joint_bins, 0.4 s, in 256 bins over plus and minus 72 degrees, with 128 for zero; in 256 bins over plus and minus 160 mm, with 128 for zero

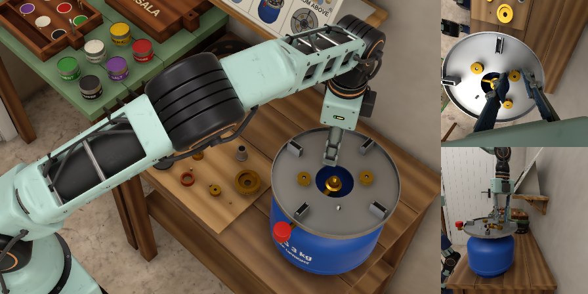R joints 39 49 38 79 -32 62 -115, 594 -163 241, 0 -1 -100, 87 49 0, 34. Torso joints 391. Camera -5 -518 1214, 38 43 -82, 73 -68 -2

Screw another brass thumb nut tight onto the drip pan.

131 131 134 127 123 131 106 2 128
